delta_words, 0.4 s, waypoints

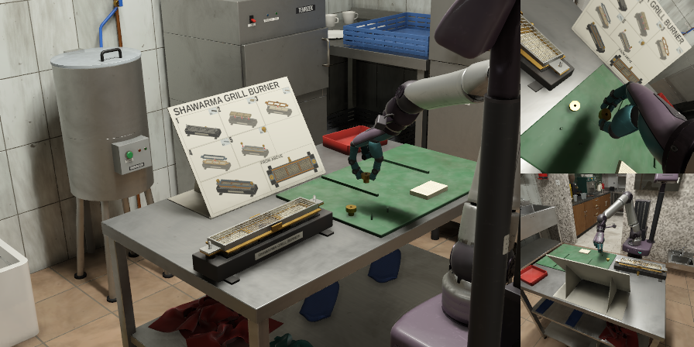R 232 650 1653, 0 100 0, -79 0 61, 19, tips 14 29 124, 23 62 126, 6 64 125, -10 43 56, -22 42 51. Base. Camera 751, -2 36 93, 100 5 0

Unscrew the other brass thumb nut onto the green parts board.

R right 6 down 65 away 3 cw 4 close 15t502512496i499494498m500494498r500499500l500500500 B500500500
